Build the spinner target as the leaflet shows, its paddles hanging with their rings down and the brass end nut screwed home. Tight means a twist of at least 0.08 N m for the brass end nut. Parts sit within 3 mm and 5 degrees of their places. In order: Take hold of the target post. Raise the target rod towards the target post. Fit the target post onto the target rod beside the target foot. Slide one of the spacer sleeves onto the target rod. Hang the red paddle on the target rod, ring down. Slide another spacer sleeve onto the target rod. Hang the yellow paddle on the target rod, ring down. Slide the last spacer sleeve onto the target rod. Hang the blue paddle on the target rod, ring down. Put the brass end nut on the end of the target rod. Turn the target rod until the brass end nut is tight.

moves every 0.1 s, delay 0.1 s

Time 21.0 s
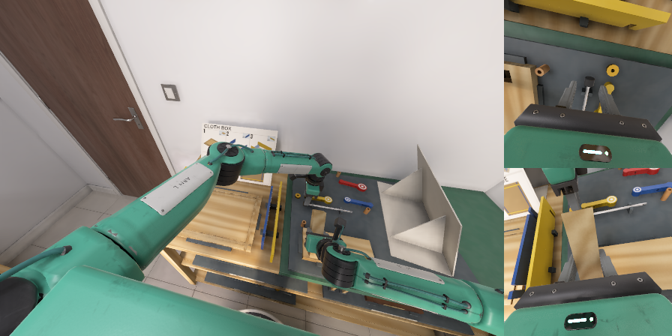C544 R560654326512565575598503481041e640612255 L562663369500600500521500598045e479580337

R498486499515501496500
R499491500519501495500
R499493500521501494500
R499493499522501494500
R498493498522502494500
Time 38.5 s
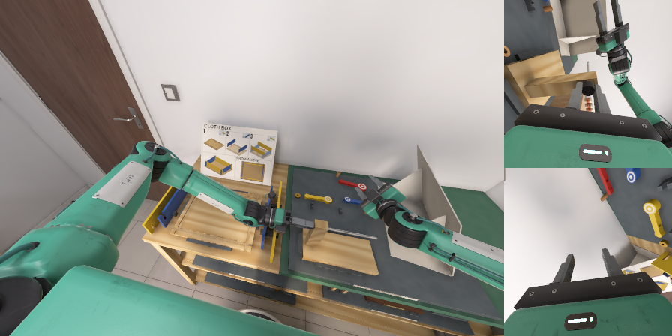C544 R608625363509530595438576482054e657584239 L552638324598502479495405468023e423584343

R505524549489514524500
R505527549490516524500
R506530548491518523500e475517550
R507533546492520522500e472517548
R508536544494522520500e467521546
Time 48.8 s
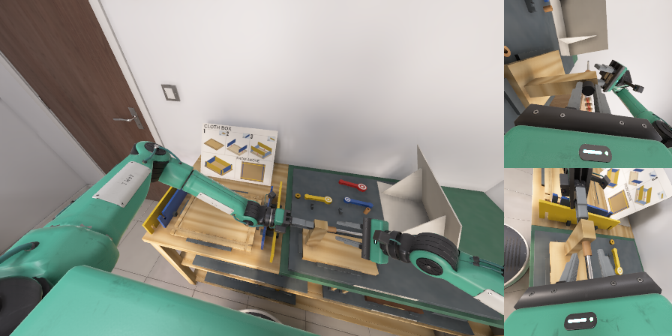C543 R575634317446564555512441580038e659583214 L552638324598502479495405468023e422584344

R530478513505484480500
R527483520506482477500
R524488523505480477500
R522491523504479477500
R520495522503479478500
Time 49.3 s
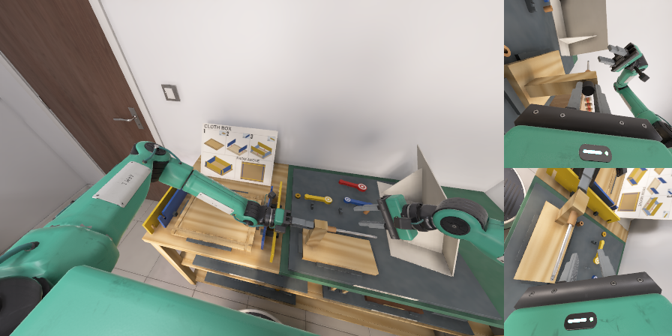C543 R590626327458579544461440569038e659583222 L552638324598502479495405468023e422584344

R518498522502479478500
R516502523501478479500
R515504523500477480500
R515506522499476481500
R515508522498476481500
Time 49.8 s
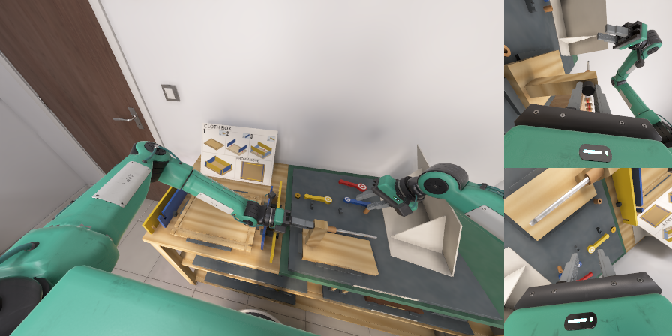C544 R600628340474592530417463541038e655589241 L552638324598502479495405468023e422584343

R514510522497475482500
R513511522496475483500
R514513521495475484500
R515515521494474485500
R516516521493474486500
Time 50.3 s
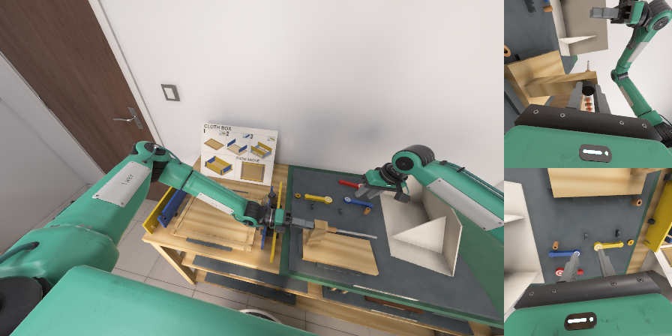C544 R608635352493599513400493497038e648590260 L552638324598502479495405468023e422584343

R516517521492474487500
R517518520491473488500e483495533
R519519519491473489500
R522519519490473490500
R523520519489473490500
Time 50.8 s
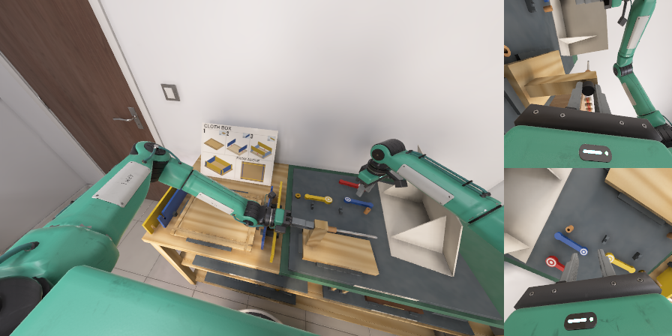C544 R619646364511599496415507448038e639588276 L552638324598502479495405468023e422584343

R526521519488474491500
R528521517487474493500
R527518515488477494500
R523515512491481495500
R513508506496489497500
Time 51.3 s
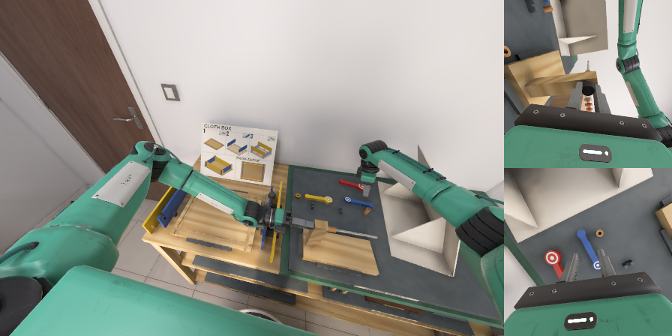C544 R634656373528594482447500415038e627588291 L552638324598502479495405468023e422584343

R504502500499496499500
hold
hold
hold
hold
R498499500
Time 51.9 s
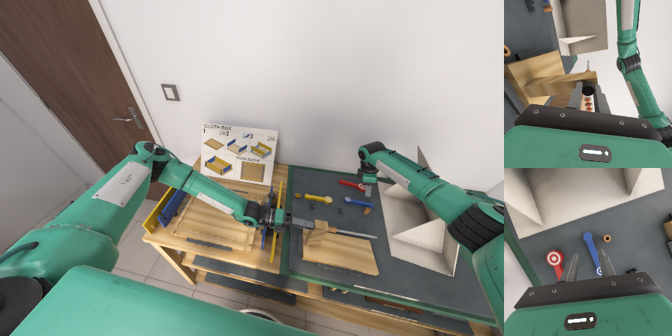C544 R635657373529594482450499414038e626588291 L552638324598502479495405468023e422584343

R498500500
hold
hold
hold
hold
L498498497 B501498502
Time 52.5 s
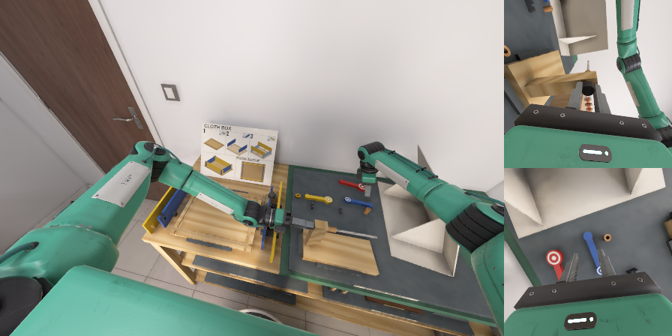C544 R635658374529594483450500414038e626588292 L552638324598502479495405468023e422584343

L497499496 B503496504
L497499495500501500500 B504494505
L497499493500502500500 B505493506
L496499491500502500500 B506492508
L495499490500502500500 B507490510
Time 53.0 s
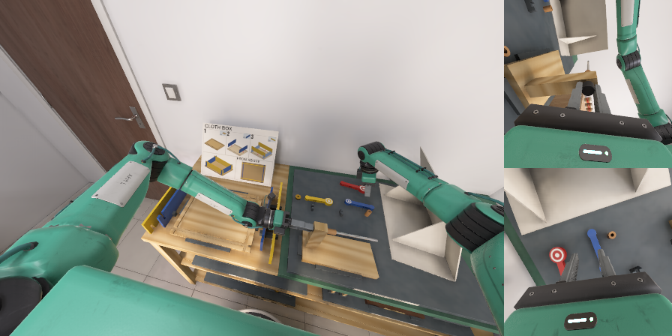C544 R635658374529594483450500414038e625588292 L550638321597502477495405468023e421584343

L494499491500502500500 B507489511
L494499490500502499500 B508488511
L494499489500502500500 B509488512
L494498489500503500500 B509487512
L493498489 B509487512
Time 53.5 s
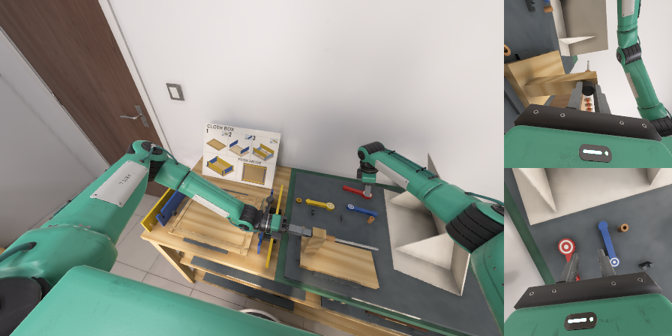C544 R635658374529594483450500414038e626588292 L547638316596502473493405468023e420583343

L493499489500502499500 B509488512
L493499490500503499500 B508489511
L494499491 B507489510
L495498491500502500500 B506490509
L495498493 B506492508
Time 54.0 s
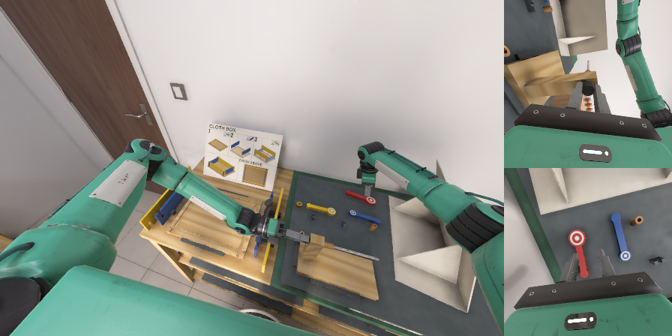C544 R635658373529594483450500414038e626588291 L545638311595502469492405469023e419582343

L496498494500501500500 B505493507
L496499496500501500500 B504495505
L497499497 B502497503
hold
L498499498500500499500
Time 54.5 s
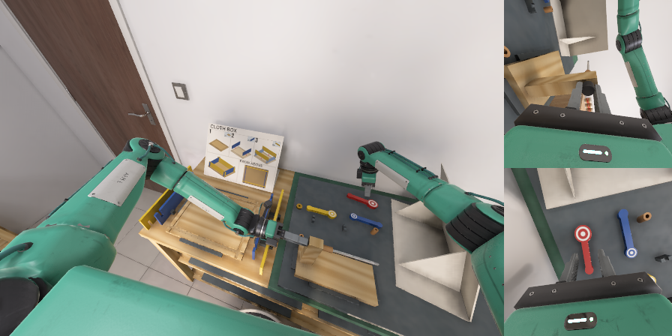C544 R635658373529594482450499414038e625588291 L543638309595502468492405469023e419581343

hold
hold
hold
hold
hold
R500512501
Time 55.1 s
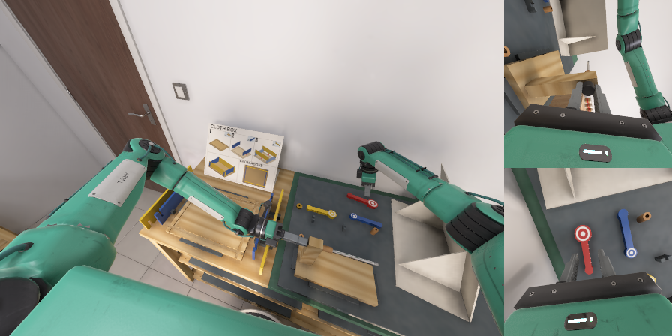C544 R635658374529594483450500414038e626588292 L543638309595502468491405469023e419582343

R502525503
R503531504
R504530502
R504527498
R505522496
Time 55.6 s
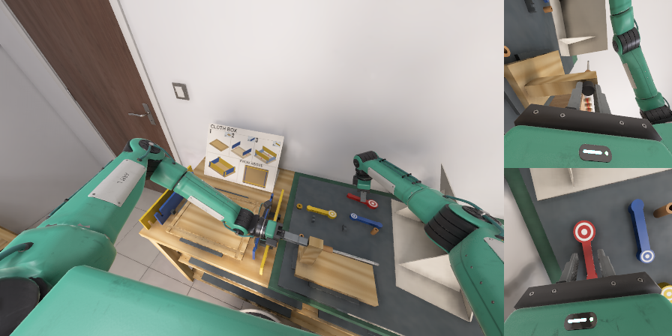C544 R637673375529594482450499414038e618595295 L543638309595502468491405469023e419582343

R504512496
R501502498501500499500
hold
hold
hold
hold
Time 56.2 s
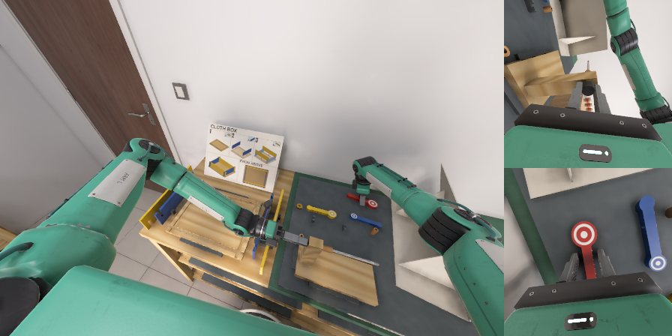C544 R638677375530594483450500414038e617597295 L543638309595502468491405469023e419582343

hold
hold
hold
R499498498500500500462
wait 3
R499491499
R499477499
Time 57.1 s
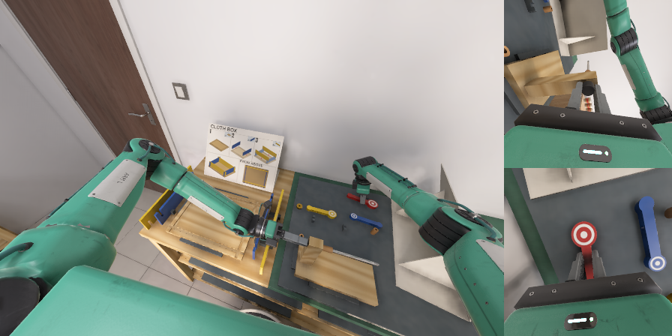C544 R638676374530594483450500414016e618597294 L543638309595502468491405469023e419582343

R500466499
R500460498
R499461498e509481500
R499465499
R499476499
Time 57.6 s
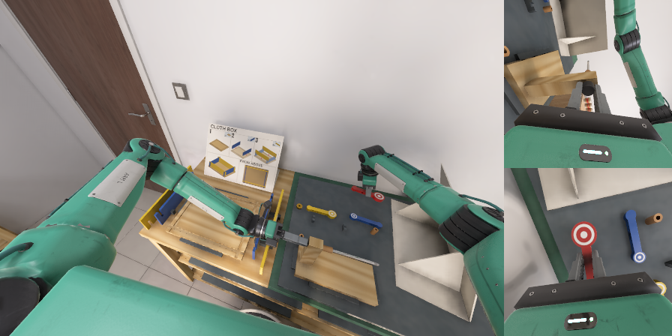C544 R638658374530594483450501414016e625588292 L543638309595502468491405469023e419582343

R499489499
hold
R499498499
hold
hold
L500499501 B499502498
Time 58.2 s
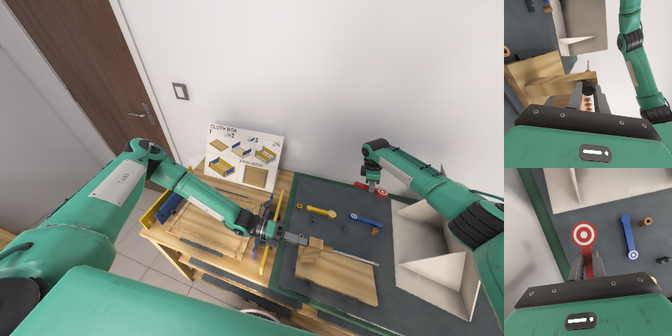C544 R638654374530594483450500414016e626587292 L543638309595502468491405469023e419582343

L501499502500499500500 B497504496
L502499503 B496506495
L502499504500498500500 B495507494
L503498506500498499500 B494509492
L504499507500498499500 B493510490
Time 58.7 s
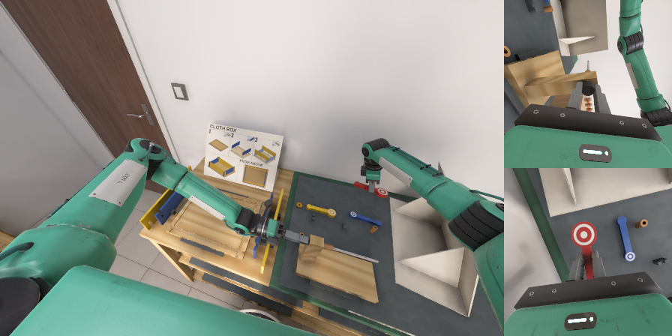C544 R638654374530594483450500414016e626587291 L545638311595502470493405469023e419582343

L505498508500498500500 B492511489
L505499509500498500500 B492512489
L505499509500497499500 B492513488
L505499509500497499500 B491513488
L505499510500497500500 B491512488
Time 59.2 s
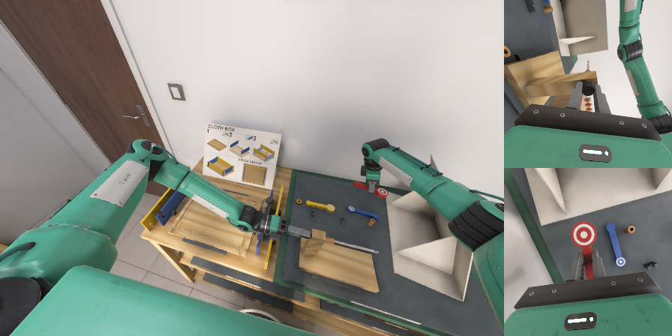C544 R638654374530594483450500414016e625587291 L548638317597502474493405469023e420584343

L505498508 B492512488
L505499507500498500500 B493512489
L504500508 B493511490
L502499507500498500500 B494509491
L502498505501498500500 B495507493
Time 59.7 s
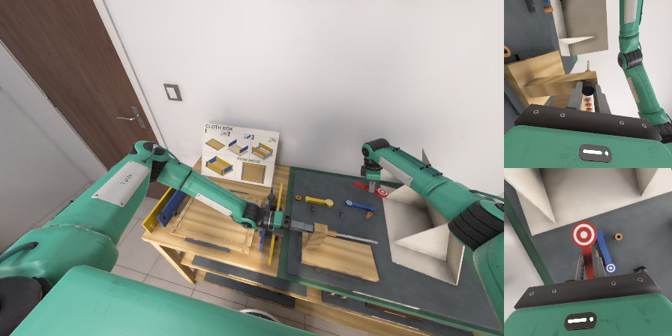C544 R638654374530594483450500414016e626587291 L551638322597502477495405468023e422584343

L502499504 B496506494
L501499503500499499500 B497504496
L500499501 B498502498
hold
hold
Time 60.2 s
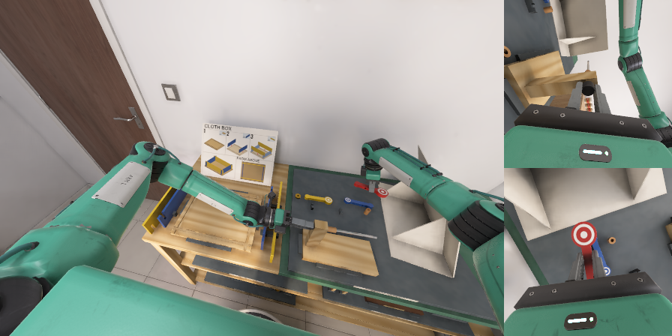C544 R638654374530594483450500414016e626587292 L552638324598502480495405468023e422585343

hold
R494490488509505499500
R488482475518510498500
R487477465523513498500
R485476462525515499500
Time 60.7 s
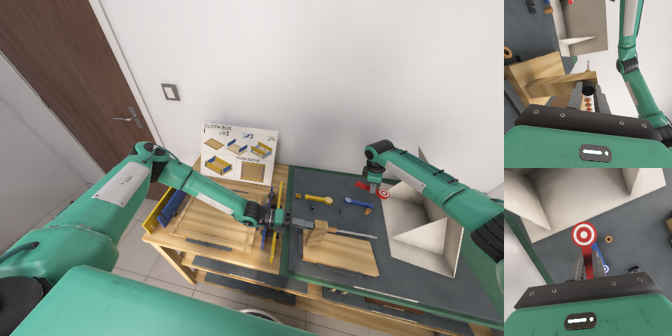C544 R635650368531595497442516420016e640587275 L552638324598502479495405468023e422584343

R484479462527515502500
R485481463527515503500
R486484463527515505500
R487487463528514507500e520494443
R487491463527513508500e516492445
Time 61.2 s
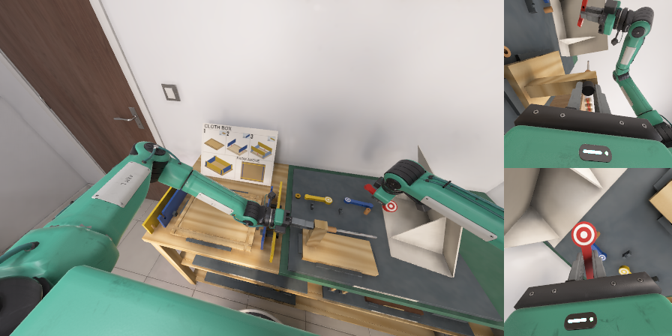C544 R628640348532588535422546457016e655585244 L552638324598502480495405468023e422584343

R487494463527513510500e512490447
R488498464527512512500e508490448
R488501464526511513500e505489452
R488505464526510515500
R488508465526508516500
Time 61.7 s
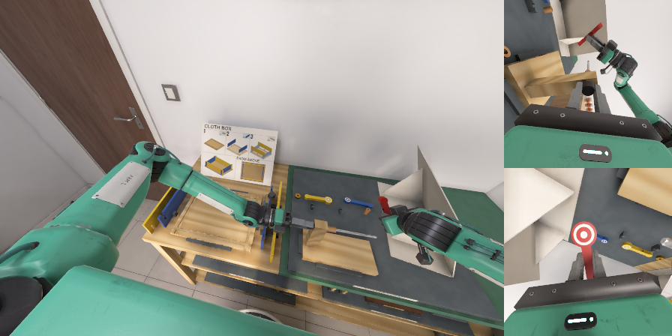C543 R622638329528567569408539500016e660579216 L552638324598502480495405468023e422584344

R487512466525507517500
R486515467524506518500
R482515472522504516500
R477512479518502513500
R479506490510502508500
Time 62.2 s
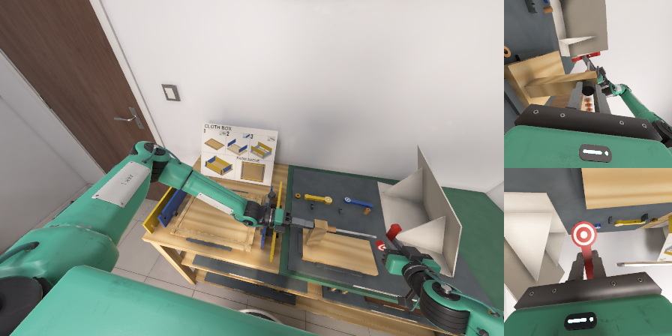C543 R614646312520539590402504520016e659578207 L552638325598502480495405468023e422584344

R485501498504501503500
R490499501
R494499501
R497498500
hold
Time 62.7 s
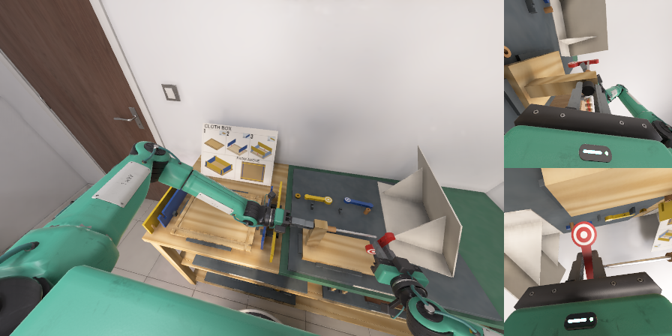C543 R608648311519535592402498521016e658583208 L552638324598502480495405468023e422584344

hold
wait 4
R498499500
R498498502
R497497504
R497497505
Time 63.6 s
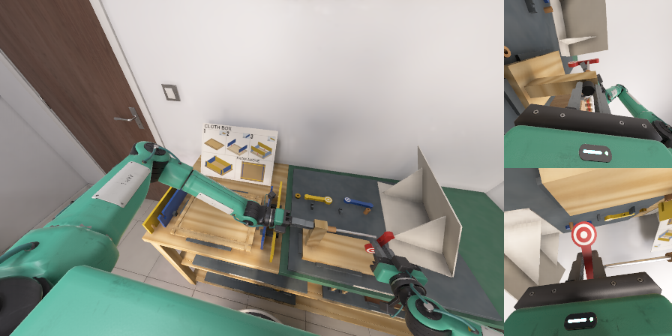C543 R607647312519535592402498521016e658584209 L552638324598502480495405468023e422584344

R496498504
R495498501
R494498500
R493499500
R493499501
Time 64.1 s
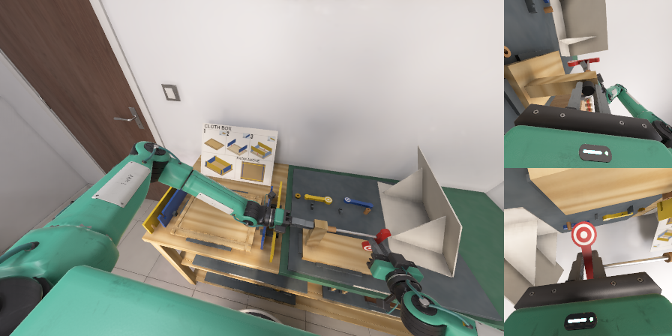C543 R605647313519535592402498521016e658586210 L552638324598502480495405468023e422584344

R494499500
hold
hold
hold
R484498502e498511511
R468498505
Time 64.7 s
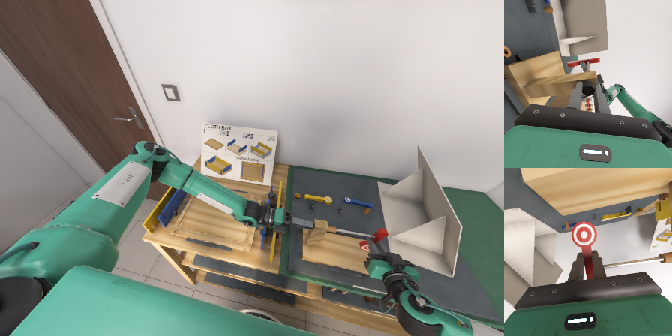C543 R603647314519535592402498521016e657589212 L552638324598502480495405468023e422584344

R460498508
R458498508500499500500
R457497507
R459498506500499500500
R467499505e483529523
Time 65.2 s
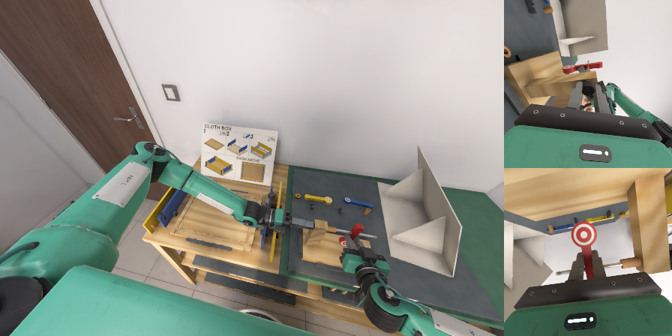C543 R582647318518535592402498520016e649610224 L552638324598502480495405468023e422585344

R477499504
R488498502
hold
hold
R499499499
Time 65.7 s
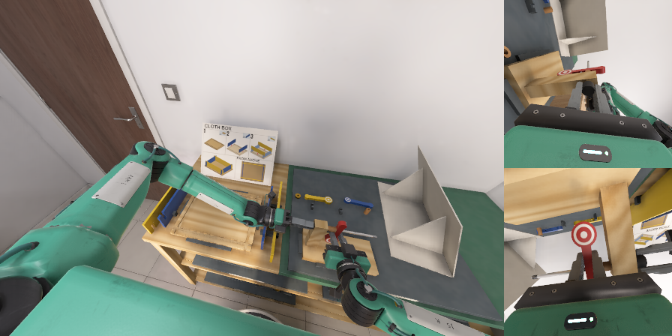C543 R574646320518535592402498520016e646615228 L552638324598502480495405468023e422584343

hold
hold
hold
R499500500
hold
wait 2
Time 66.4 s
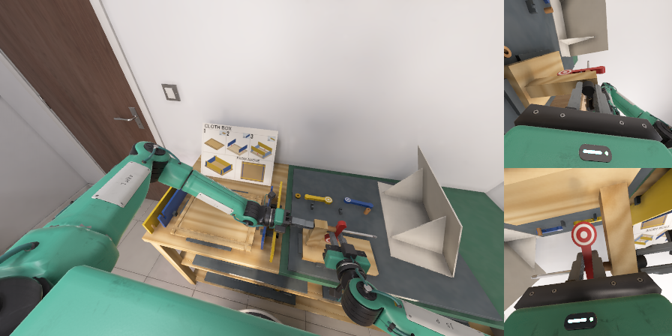C543 R574646320518535592402498520016e646615228 L552638324598502480495405468023e422584343

R499499498500500499522
R498498495
R496493484
R498492474499499499500
R512503473495496491500
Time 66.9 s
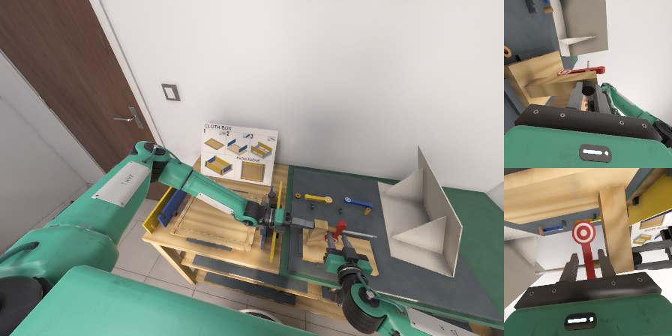C544 R573645313518535592402500519038e647614225 L552638324598502480495405468023e422584343

R529518480490492483500
R543525492487490478500
R551524502486488476500e520452488
R555517508486488476500e518452489
R558509512485489477500e513457490
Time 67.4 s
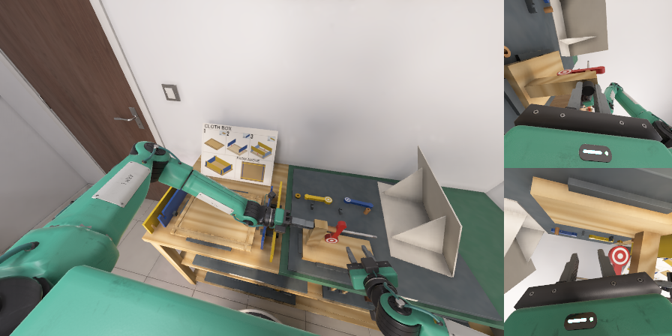C543 R597656311517549585408540496038e657591216 L552638324598502480495405468023e422584344

R557501517484490477500
R554495522483491477500
R549492527482492478500
R543490530480493478500
R534492531478494478500
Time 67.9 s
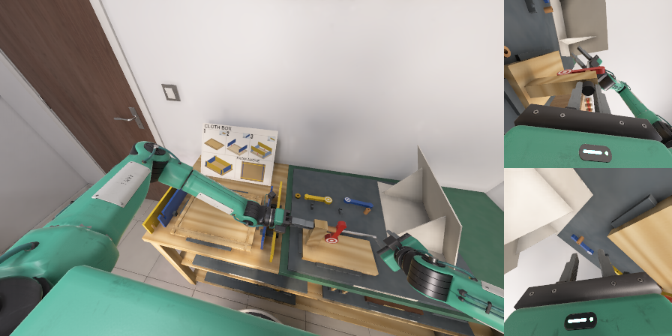C543 R626654324529566569435567463038e660580218 L552638324598502480495405468023e422584344

R527495532477495479500
R518498531476497481500
R511501530474498483500e489514559
R504505530473498484500e484513565
R499508530473498485500
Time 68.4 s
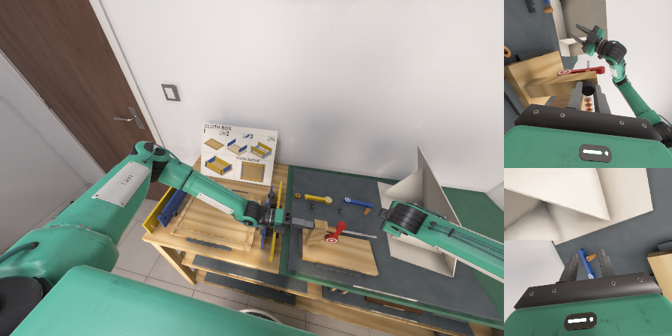C543 R636654341549579537461558429038e655586245 L552638324598502480495405468023e422584343

R494512528472499488500
R491514527471499490500
R487516526470500491500
R485516525471500492500
R486514522474500493500
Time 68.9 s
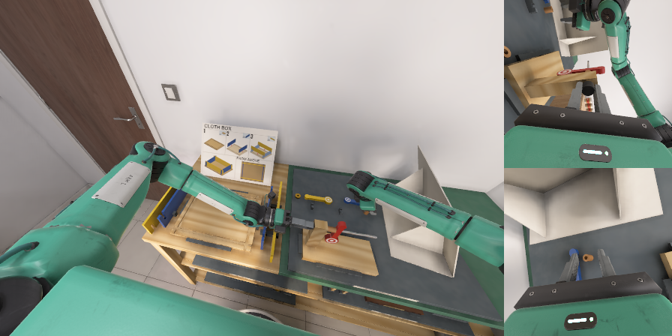C544 R631663356564577494469517406038e635593280 L552638324598502480495405468023e422584343

R488512517479500494500
R492506509489500497500
R497501502497500499500
hold
hold
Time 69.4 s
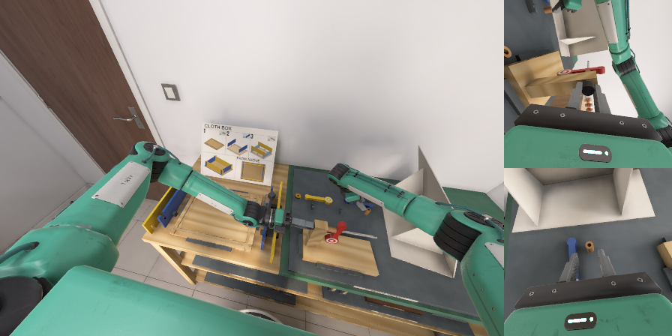C544 R628666361567571478470500405038e622596291 L552638324598502480495405468023e422584343

hold
hold
hold
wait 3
R500498499
R500498498
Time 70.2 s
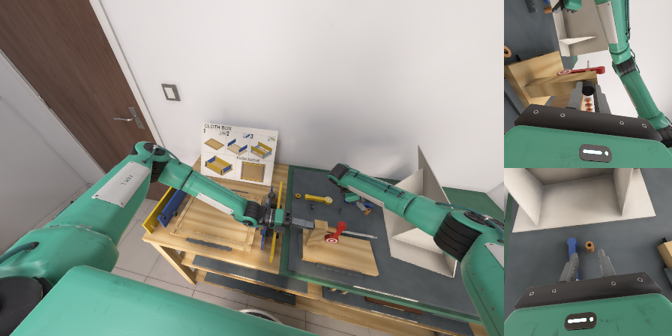C544 R628666362567571479470500405038e622596291 L552638324598502480495405468023e422584343

hold
hold
hold
R507507495
R514516490
R517518490500500499500
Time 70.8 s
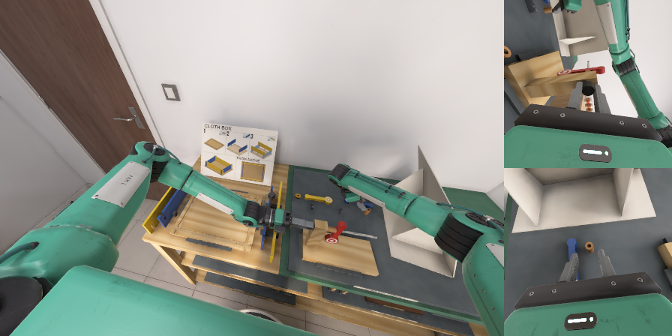C544 R631668360567571479470500405038e624597289 L552638324598502480495405468023e422584343

R516516493
R509509496
hold
hold
hold
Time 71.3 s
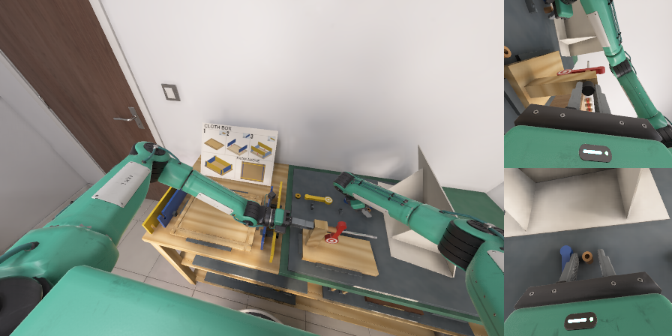C544 R636674358568570479470500405038e625599288 L552638324598502480495405468023e422584343

hold
R499498499500500500462
hold
hold
hold
hold
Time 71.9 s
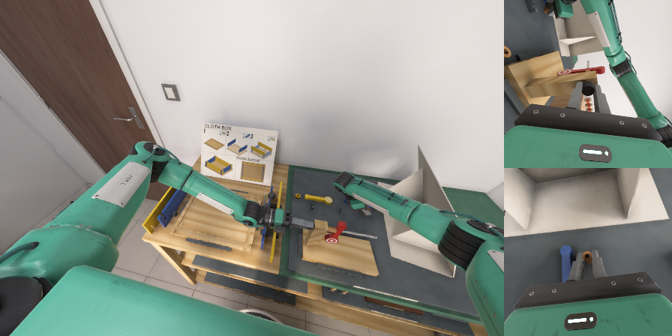C544 R636674358568570479470500405016e624599288 L552638324598502480495405468023e422584343

hold
R499490497500499501500
R498473496501497504500e516483492
R496459491503494510500
R493452485506490517500
R491451478508487522500
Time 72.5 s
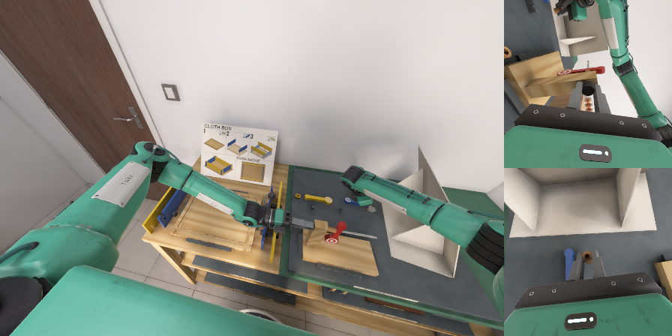C544 R634659354558580489479501402016e638590278 L552638324598502480495405468023e422584343

R491453471508486523500
R490456466508487524500
R489460462509487525500
R489466457510488525500
R488471453511489525500
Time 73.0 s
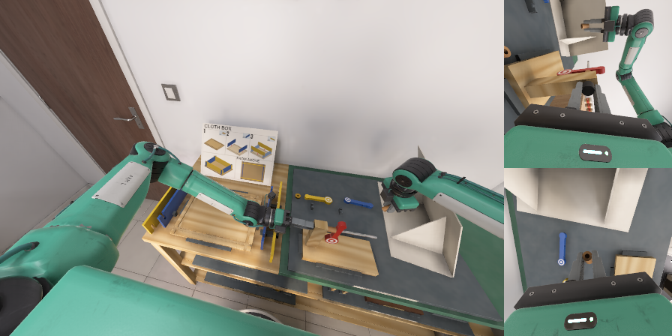C544 R629637336517597514501514401016e657578243 L552638324598502480495405468023e422584343

R487477452512490525500
R486483453512491526500
R485491457513492526500
R483499463514494526500
R481508473514496527500
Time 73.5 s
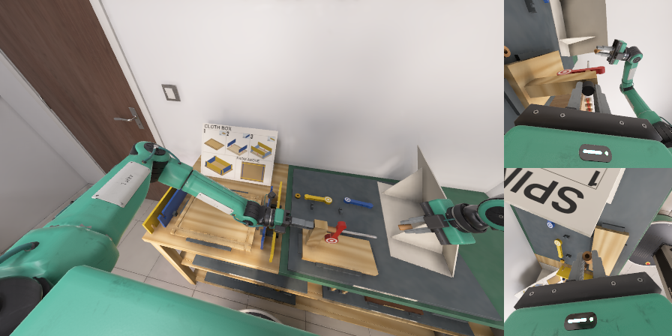C543 R621631313468588536504539408016e660564205 L551638324598502480495405468023e422584344

R480517487514498527500
R481523500513500524500
R482525509511501520500
R485519510508502514500
R491508505
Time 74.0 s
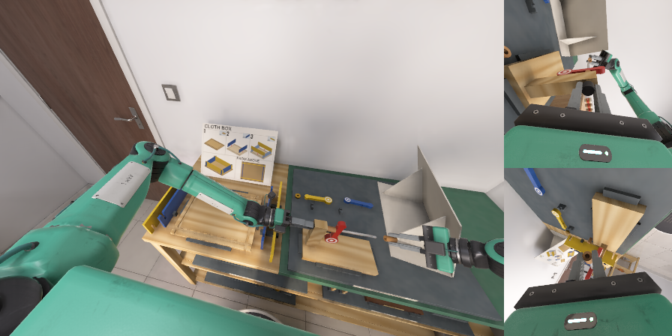C543 R611642312438558552484556419016e660565203 L551638324598502480495405468023e422584343

R495500500
hold
R498499499
R498499500
hold
